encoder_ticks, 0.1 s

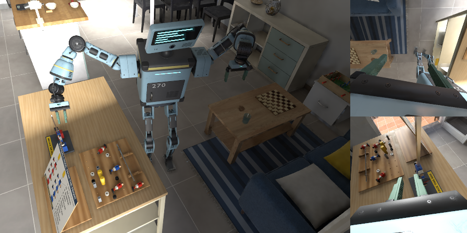R joints 49 128 -90 101 23 32 -114, 225 -688 220, 73 5 -69, 8 -100 1, 29. L joints 14 132 25 105 137 -97 28, 334 366 513, 0 0 -100, 0 -100 0, 110. Torso joints 488. Base. Camera 1423 -359 1403, -67 23 -71, 25 97 8
2610,3501,1023,3195,2310,2412,753,29,2212,3554,2328,3243,3610,945,2364,110,488,0,0,2048

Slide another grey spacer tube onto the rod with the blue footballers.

2677,3533,1030,3366,2372,2177,759,29,2211,3555,2329,3243,3611,946,2365,110,488,0,0,2048
